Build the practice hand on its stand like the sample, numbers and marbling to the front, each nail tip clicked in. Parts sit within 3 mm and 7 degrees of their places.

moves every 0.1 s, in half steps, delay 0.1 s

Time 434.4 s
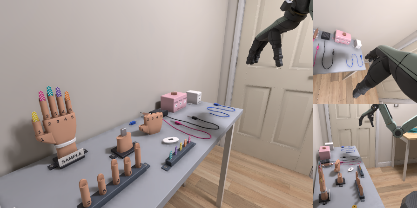C518 R610513416500600500475500597115t519487648i527625649m505626650r484626645e640526342

hold
B502500504
B507500514
B513500527
R496502502 B519501539
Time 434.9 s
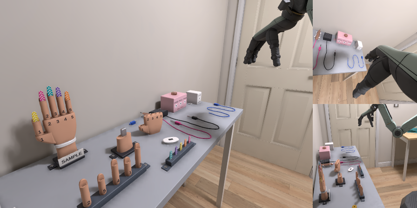C518 R605512415500600500473500596115t519487648i527625649m505626650r484626645e638526343

B523501548
R494502501 B526501553
B527501556
B527501557
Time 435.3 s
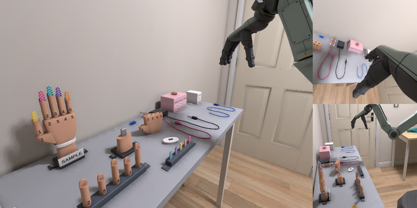C518 R577513413500600500459500591115t519487648i527625649m505626650r484626645e622526346

B525501552
B521501544
B517501534
B511501522
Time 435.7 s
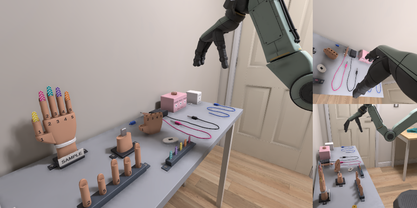C518 R550513406500600500445500584115t519487648i527625649m505626650r484626645e604526347

R506498499
hold
R506496499
hold
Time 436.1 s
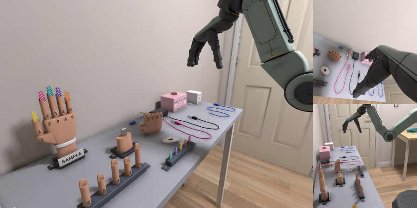C518 R546513405500600500443500582115t519487648i527625649m505626650r484626645e600526346

hold
hold
R500500500
hold
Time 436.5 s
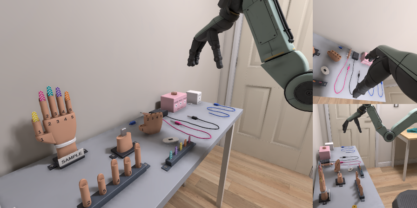C518 R546513405500600500443500582115t519487648i527625649m505626650r484626645e600526347

hold
hold
B500500500
Ri499500500m500492500r500498500
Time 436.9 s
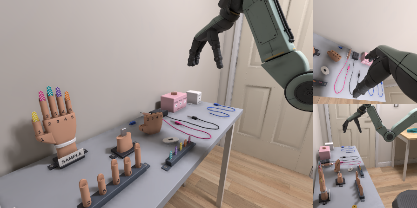C518 R546512405500600500443500582115t519487648i527625649m505626650r484626645e600526347

Ri496500500m500469494r500477500
Ri494500499m501441472r501439484
Ri494500499m502440447r502428448
Rm502465454r502454439
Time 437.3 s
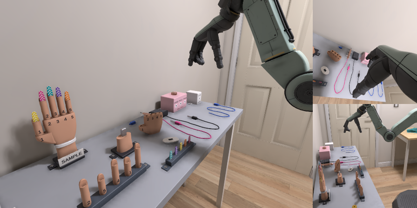C518 R546512405500600500443500582093t519487648i522624649m506575631r484577637e600526347

Rm501489475r502486456
Rm501497492r501499487
Rm501499494r501500495
Rt500501500i500496501
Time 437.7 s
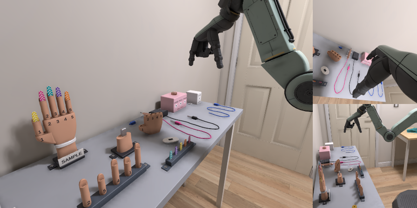C518 R546512405500600500443500582082t520487647i520625648m508552594r487548583e600526347

R495510496500504500500t500504501i500489502m500500497
R486526492500508500500t500507501i500487502
R476546485500512500500t500509501i500488501
R466564479500518500500t500510500i500489500
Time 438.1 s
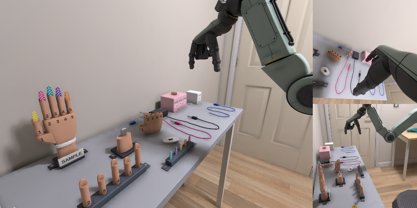C518 R544516404500600500447500585070t520493649i520613650m508552590r487548580e600527345

R459576474500522500500t500510500i500489498
R456582472500524500500t500510500i500490492
R454584471500526500500t500510500i501490487
R456586472503526500500t500510495i502491484
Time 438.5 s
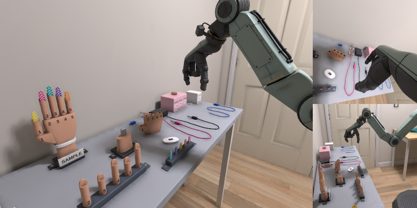C518 R535533398500600499462501593050t520506649i520597645m508552590r487548580e599534334

R455586474503526500500t501511487i501497492
R453584472500526500500t501509484i500498494
R454586471500526500500t501508489i500498497
R456586472502524501500t499505503i501493496m500500498r500500498
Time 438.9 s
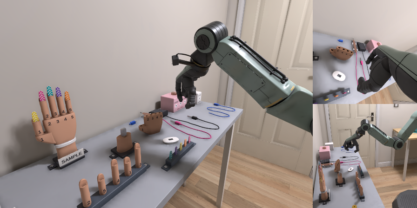C518 R525552392501600500482501598032t521520635i522590632m508552590r487548580e597539324

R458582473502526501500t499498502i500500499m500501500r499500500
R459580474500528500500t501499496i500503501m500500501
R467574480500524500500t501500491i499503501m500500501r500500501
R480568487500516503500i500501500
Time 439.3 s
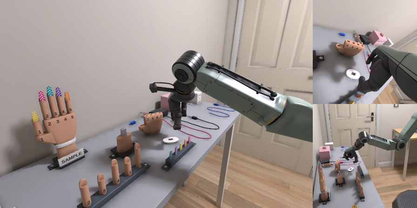C518 R516571386501600500502500600031t521521633i522590630m508553590r486548580e593538319

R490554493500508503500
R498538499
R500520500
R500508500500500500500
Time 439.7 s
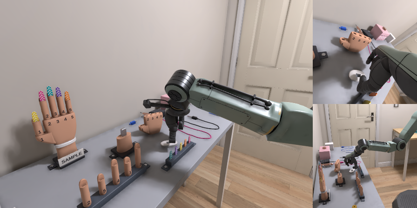C518 R514582385500600500508500600030t521522628i522590630m508553590r487548580e592538317

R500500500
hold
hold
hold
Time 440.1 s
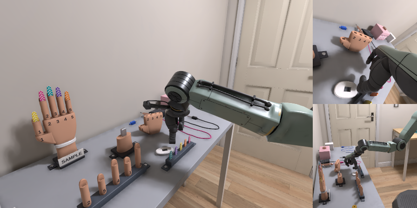C518 R514582385500600500508500600030t521522628i522590630m508553590r487548580e592538317

hold
R500490500e500490500
R500476500e500476500
R500462500e500464500
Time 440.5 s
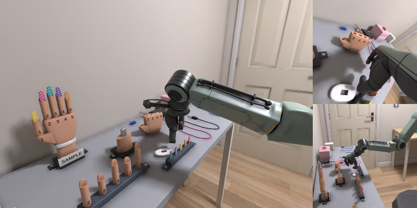C518 R514580385500600500508500600030t521522628i522590630m508553590r487548580e592537317

R501454498e500460500
R500448500e500458500
R500454500e500458500
R500460500e500458500
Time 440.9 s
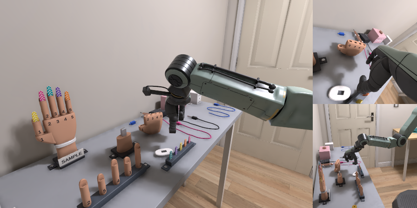C518 R514570385500600500508500600030t521522628i522590630m508553590r487548580e592529317

R500462500e500460500
R500462500e500462500
R502462501e500462500
R502460501e500460500
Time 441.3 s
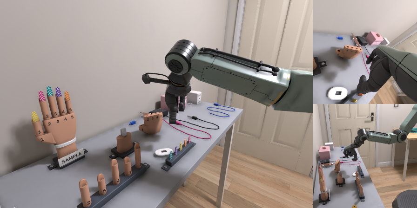C518 R514562385500600500508500600030t521522628i522590630m508553590r487548580e592520317

R500460500e500460500
R500460500e500460500
R500464500e500460500
R500472500e501462498
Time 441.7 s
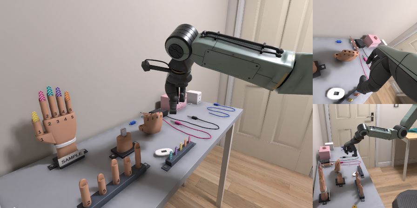C518 R514552385500600500508500600030t521522628i522590630m508553590r487548580e592511317

R500486500e501476498
R500496500e501492498
hold
R500498500
